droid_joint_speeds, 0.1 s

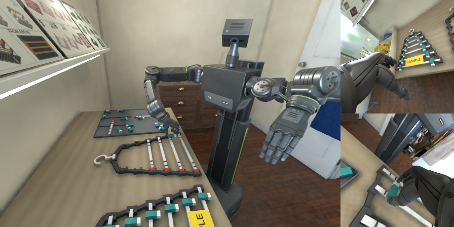R joints 92 31 -112 97 128 -72 -100, 392 -76 46, -1 -2 -100, -90 44 0, 28, tips 13 11 105, 13 65 105, 5 38 52, -9 35 47, -18 35 43. L joints 28 103 -12 119 91 -65 28, 437 401 269, 0 0 -100, -100 0 0, 81, tips 13 10 103, 18 -89 104, 3 -90 105, -11 -90 102, -24 -88 86. Torso joints 690. Base. Camera 874 490 523, -57 -70 -42, -78 62 4

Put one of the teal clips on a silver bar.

[0.00, 0.00, 0.00, 0.00, 0.00, 0.00, 0.00, 0.84, 0.000, 0.000, 0.000, 0.000, 0.000, 0.000, 0.000, 0.000, 0.000, 0.000, 0.000, 0.000, 0.000, 0.000, 0.000, 0.00, 0.00, 0.00, 0.00, 0.00, 0.00, 0.00, 0.00, 0.000, 0.000, 0.000, 0.000, 0.000, 0.000, 0.000, 0.000, 0.000, 0.000, 0.000, 0.000, 0.000, 0.000, 0.000, 0.000, 0.000, 0.000, 0.00]
